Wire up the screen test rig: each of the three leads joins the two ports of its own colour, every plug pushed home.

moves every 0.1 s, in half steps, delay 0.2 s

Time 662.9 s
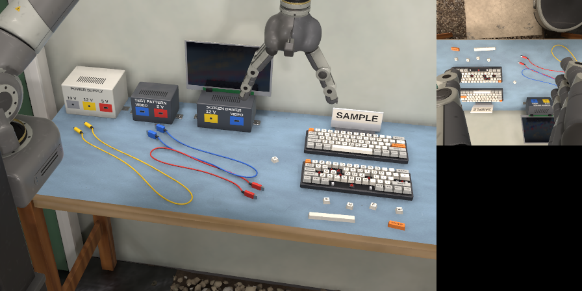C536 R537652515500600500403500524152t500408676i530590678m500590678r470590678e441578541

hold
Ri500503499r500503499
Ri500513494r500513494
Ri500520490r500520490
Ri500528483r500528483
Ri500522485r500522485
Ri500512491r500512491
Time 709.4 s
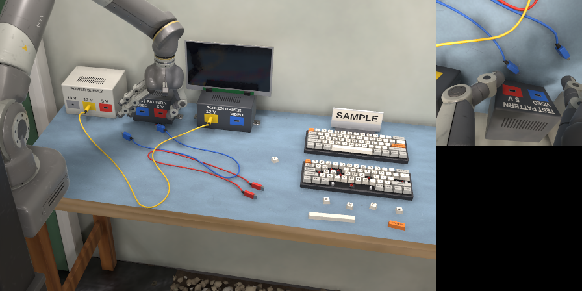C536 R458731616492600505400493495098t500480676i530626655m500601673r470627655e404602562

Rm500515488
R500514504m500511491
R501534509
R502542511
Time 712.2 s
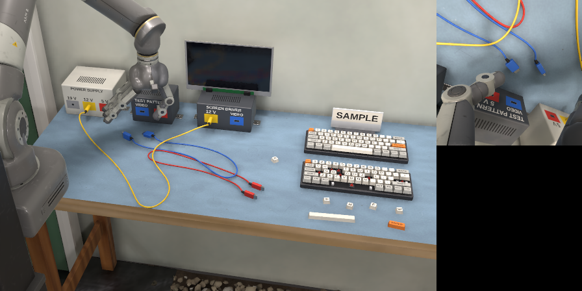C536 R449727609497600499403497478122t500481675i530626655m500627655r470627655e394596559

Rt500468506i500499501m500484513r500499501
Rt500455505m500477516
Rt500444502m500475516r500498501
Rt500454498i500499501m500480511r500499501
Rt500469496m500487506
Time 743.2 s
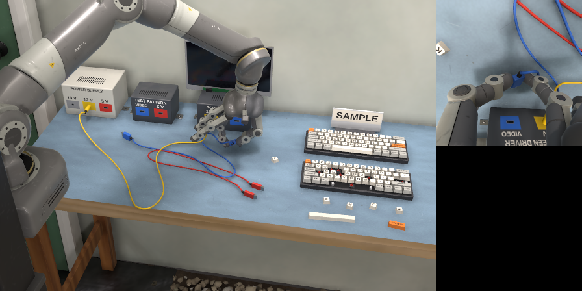C536 R514739590490599501401490505014t500494669i530626655m500532683r470621659e442620555

R500504500
hold
R500500500
Rt500489501m500506500r500503498
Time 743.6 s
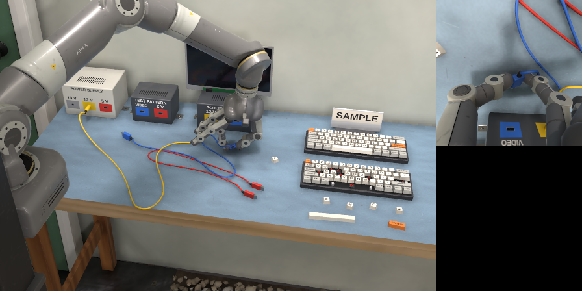C536 R514742590490599501401489505014t500494669i530626655m500532683r470621659e442623555

Rt500483500m500509500
Rt500486498m500513500r500503498
Rt500485501m500507500r500503498
Rt500493504m500500498
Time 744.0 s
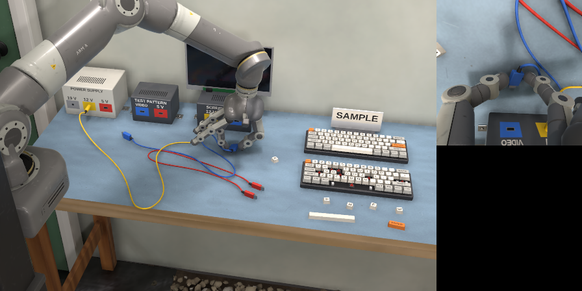C536 R514742590490599501401490505029t500484670i530626655m500537683r470624657e442623555

Rt500496506m500498498
Rm500499497
Rt500501503m500499497
hold
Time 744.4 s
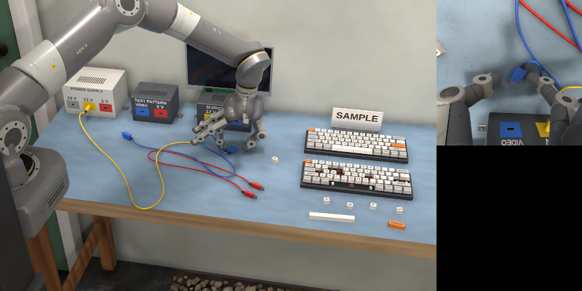C536 R514742590490599501401490505041t500475673i530626655m500539681r470626655e442623555

Rt500500501
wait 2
R500480500499502498500
R499462503499506494500
R499452506499514487500
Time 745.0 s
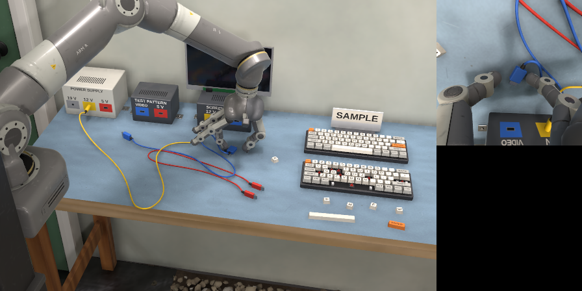C536 R514741590490599501401490505040t500475676i530626655m500538678r470626656e442623555

R499458506498518482500
R498474504
R498492501498504497500
hold
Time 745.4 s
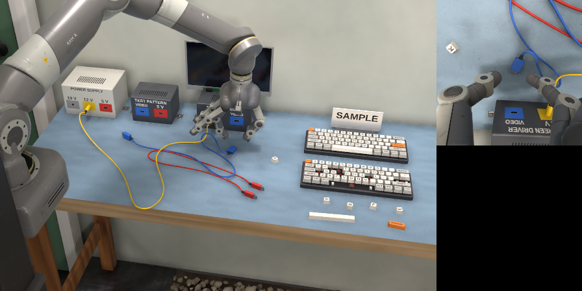C536 R514732591500600501401499515040t500475676i530626655m500539678r470626656e435616557

R501500502
Ri500495505m500492500r500495504
Rr500487511
Rr500483514
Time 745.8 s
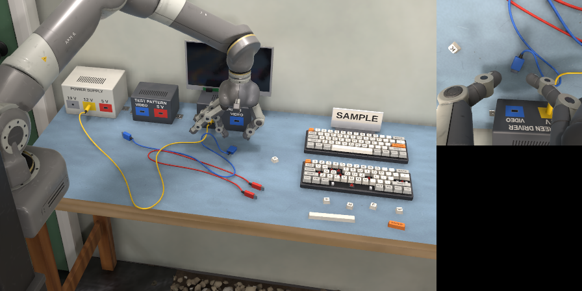C536 R514731591500600500401500516040t500475676i530626655m500538678r470626656e434615558

Rr500482513
Rr500481512
Rr500481511
Rr500480509
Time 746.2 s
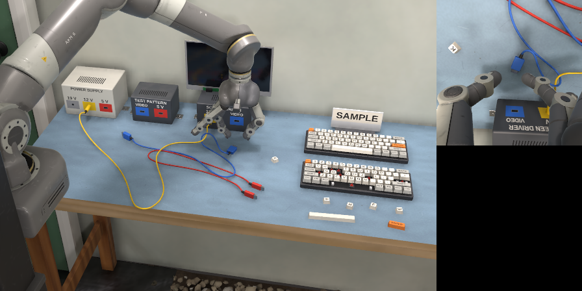C536 R514731591500600500401500516032t500475676i530621660m500531678r470606672e434615558

Rr500480508
Rr500479507
Rr500479506
Rr500478505
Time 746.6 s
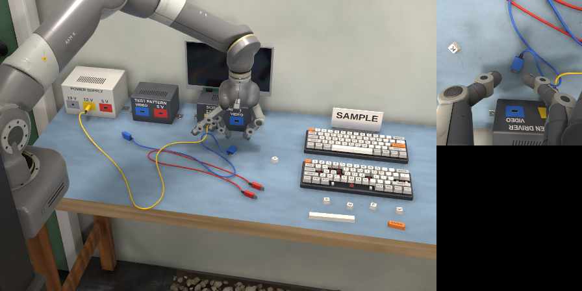C536 R514731591500600500401500516032t500475676i530621660m500531678r470580684e434615558

Rr500478503
Rr500478502
Rr500482501
Rr500485500
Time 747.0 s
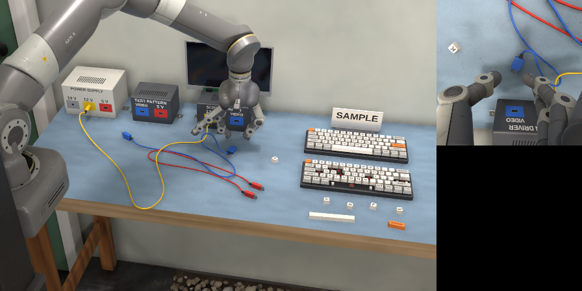C536 R514731591500600500401500516032t500475676i530621660m500531678r470554690e434615558

Rr500489499
Rr500493499
Rr500494499
Rr500494498
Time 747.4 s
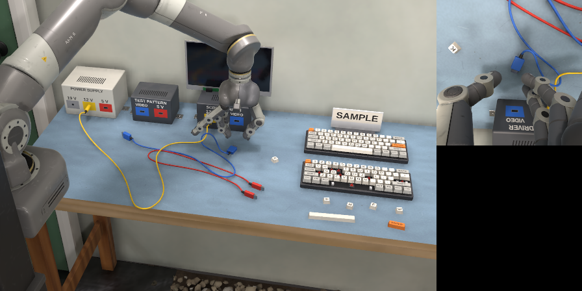C536 R514731591500600500401500516032t500475676i530621660m500531678r470536690e434615558

Rr500494498
Rr500494498
Rr500493498
Rr500493497
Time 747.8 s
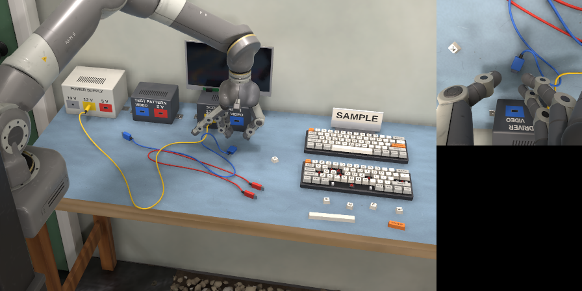C536 R514731591500600500401500516032t500475676i530621660m500531678r470528688e434615558

Rr500494497
Rr500495497
Rr500494497
Rr500494497
Rr500494496
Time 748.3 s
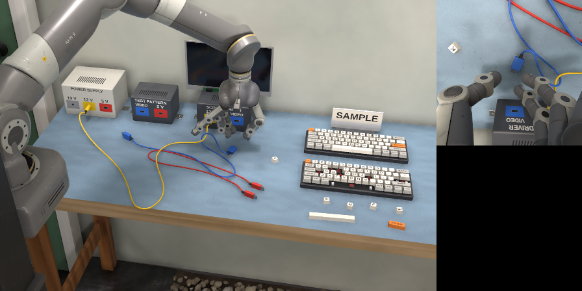C536 R514731591500600500401500516032t500475676i530621660m500531678r470519684e434615558

Rr500495496
Rr500495496
Rr500495496
Rr500496497
